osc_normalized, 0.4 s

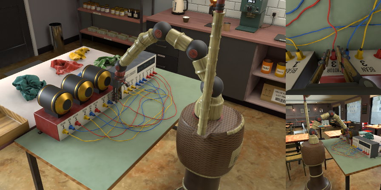R 704 87 68, 17 2 -98, -8 100 0, 25. Base. Camera -507 1333 1135, 53 -68 -51, -78 -62 1

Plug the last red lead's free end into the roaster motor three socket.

[-0.062, -0.003, 0.096, 0.000, 0.000, 0.000, 0.63, 0.000, 0.000, 0.000]
